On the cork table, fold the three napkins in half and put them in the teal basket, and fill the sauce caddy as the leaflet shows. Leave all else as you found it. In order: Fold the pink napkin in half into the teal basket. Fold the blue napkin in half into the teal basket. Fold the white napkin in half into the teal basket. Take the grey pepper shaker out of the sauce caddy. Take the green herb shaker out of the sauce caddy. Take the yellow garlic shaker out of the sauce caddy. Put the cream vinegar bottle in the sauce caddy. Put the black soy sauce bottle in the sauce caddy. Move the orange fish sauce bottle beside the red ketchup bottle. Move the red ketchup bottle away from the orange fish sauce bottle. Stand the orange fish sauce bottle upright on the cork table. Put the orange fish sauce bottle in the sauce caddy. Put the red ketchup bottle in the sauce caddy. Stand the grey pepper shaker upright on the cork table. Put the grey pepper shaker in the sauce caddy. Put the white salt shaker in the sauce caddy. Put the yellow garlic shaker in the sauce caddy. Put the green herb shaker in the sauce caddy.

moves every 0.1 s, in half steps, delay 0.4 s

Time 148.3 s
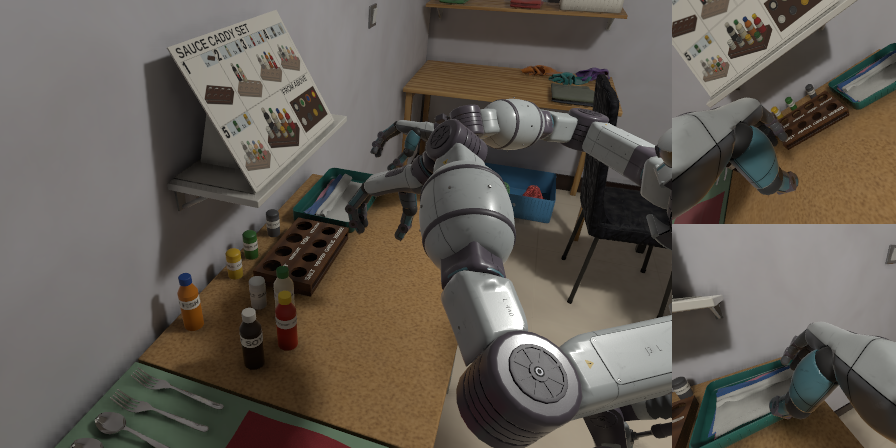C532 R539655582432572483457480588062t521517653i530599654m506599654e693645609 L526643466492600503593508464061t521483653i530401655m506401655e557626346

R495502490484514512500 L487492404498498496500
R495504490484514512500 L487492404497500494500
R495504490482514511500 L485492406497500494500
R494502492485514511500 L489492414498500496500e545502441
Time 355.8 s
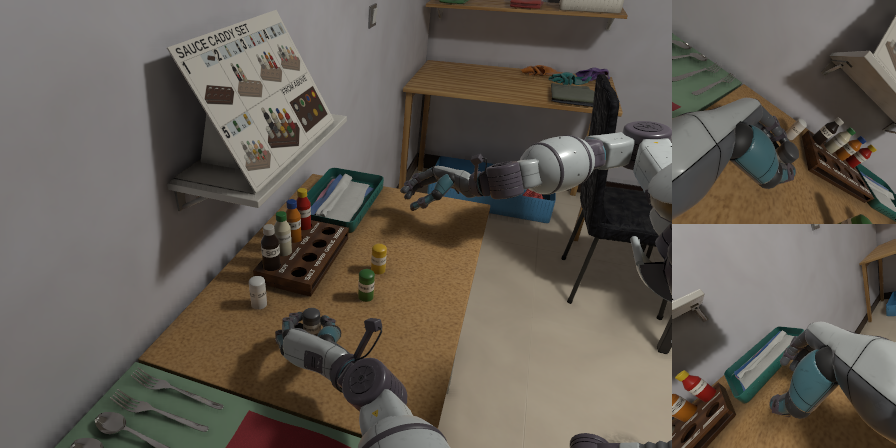C532 R556671550416553488485500599058t521519653i530597655m506597654e714638564 L489678437502534594600500498031t522469653i530418655m506417654e550661276

L500508500
L501508499
L500500500
hold
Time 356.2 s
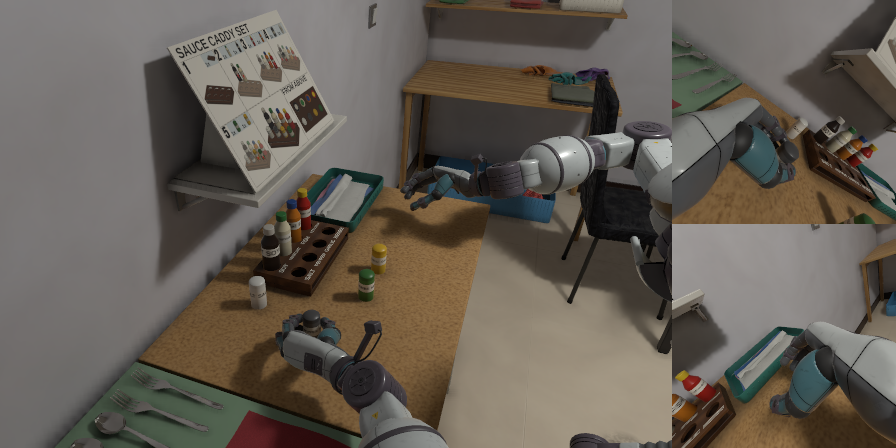C532 R556670550416553488485500599058t521519653i530597655m506597654e714638564 L489679437502534594600500498031t522469653i530418655m506417654e550662277

hold
hold
hold
hold
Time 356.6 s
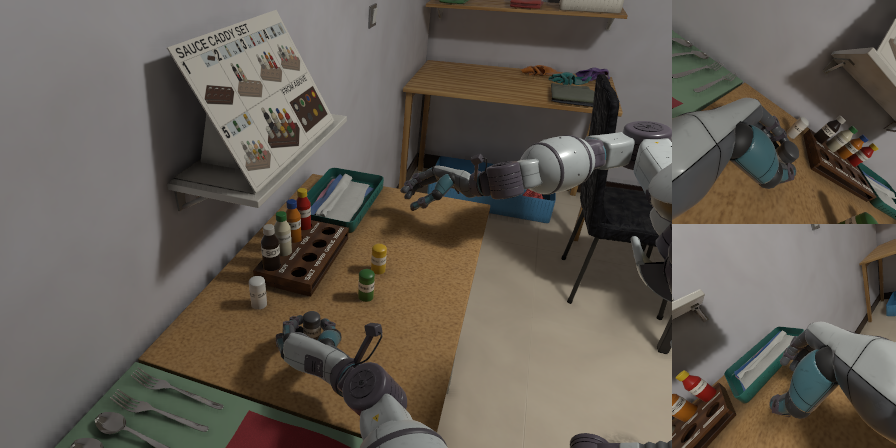C532 R556670550416553488485500599058t521519653i530597655m506597654e714638564 L489680437502534594600500498031t522468653i530418655m506417654e550662277

Lt500492498i500504499
Lt500497500i500502500m500501500
Lt500501500i500499500m500499500
hold
